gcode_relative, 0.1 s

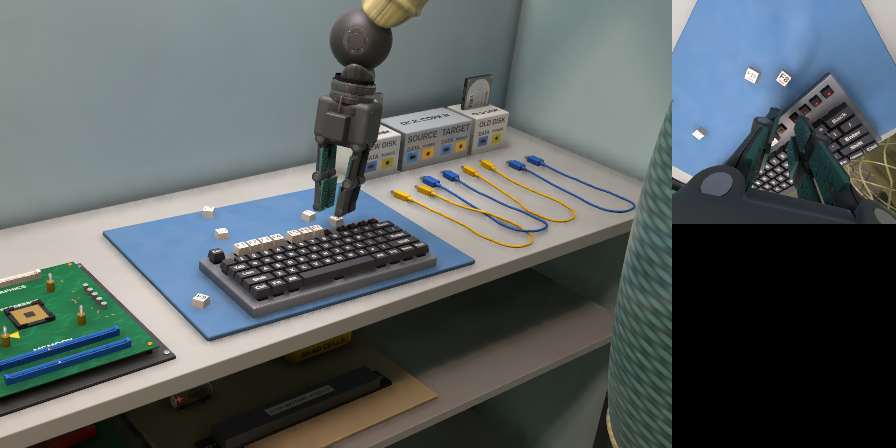R 667 -34 73, -5 16 -99, -95 -30 0, 21. Base. Camera -138 889 616, 59 -68 -43, -73 -68 8

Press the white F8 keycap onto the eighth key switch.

G91 G1 X2.7 Y-5.7 Z0.3 A2.4 B1.2 C8.4 S21.4
